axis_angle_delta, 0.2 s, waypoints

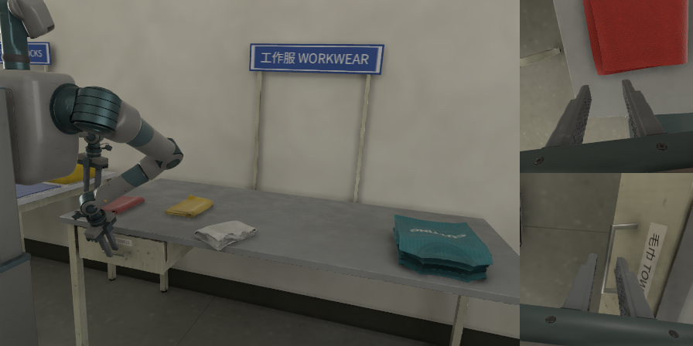R 425 26 707, 40 0 -92, 92 0 40, 27. L 573 244 905, 0 12 -99, 0 -99 -12, 45. Base. Camera -726 -924 1375, 94 27 -22, 28 -96 5

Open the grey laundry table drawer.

right position: 1.0 -0.1 -1.7; rotation: 0.86 -0.50 0.06 0.1
left position: 0.0 0.0 0.0
base: 0.0 0.0 0.0
